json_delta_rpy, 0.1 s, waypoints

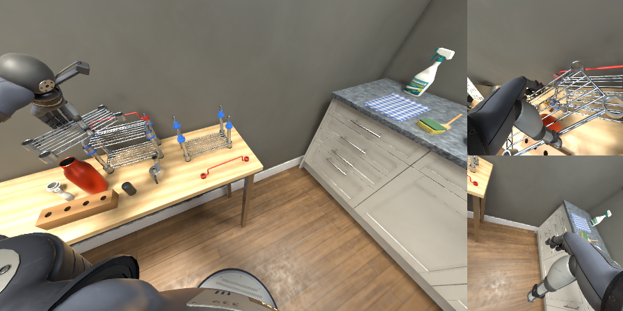R 330 -449 321, 0 0 -100, 99 14 0, 96, tips 15 -12 123, 21 106 124, 4 106 125, -13 107 122, -28 104 102. L 409 605 260, 7 1 -100, -25 -97 -2, 96, tips 13 14 122, 21 -104 125, 4 -102 125, -12 -102 122, -28 -97 106. Camera 127 19 573, 66 16 -74, 24 -97 0

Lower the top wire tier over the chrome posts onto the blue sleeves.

{"right": {"position": {"x": 0.6, "y": -0.3, "z": 0.3}, "rotation": {"roll": 0.1, "pitch": 0.0, "yaw": 0.0}}, "left": {"position": {"x": 74.6, "y": -95.0, "z": 0.0}, "rotation": {"roll": -0.6, "pitch": -0.7, "yaw": -12.4}, "grip": 0.89, "thumb": {"thumb_x": -1.5, "thumb_y": -51.0, "thumb_z": 0.0}, "index": {"index_x": -1.0, "index_y": 36.0, "index_z": 4.0}, "middle": {"middle_x": 0.4, "middle_y": 28.5, "middle_z": -2.9}, "ring": {"ring_x": 1.0, "ring_y": 13.0, "ring_z": 1.8}, "little": {"little_x": -1.1, "little_y": 1.0, "little_z": 0.6}}}
